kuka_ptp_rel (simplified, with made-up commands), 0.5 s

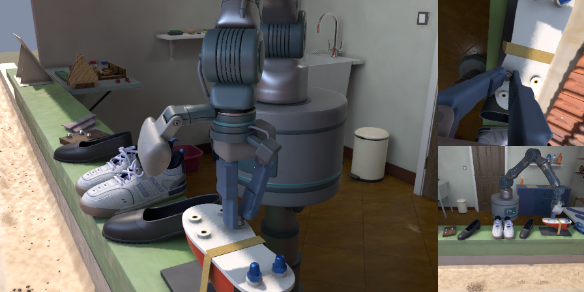R joints -24 43 94 0 43 143, 572 241 143, 0 0 -100, 88 -48 0, 12. Torso joints 327. Base. Camera 1060 598 470, -74 -59 -33, -62 79 -1

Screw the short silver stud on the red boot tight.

PTP_REL {A1 0.14, A2 0.12, A3 -0.38, A4 0.26, A5 0.67, A6 1.25}
GRIP(23.9)
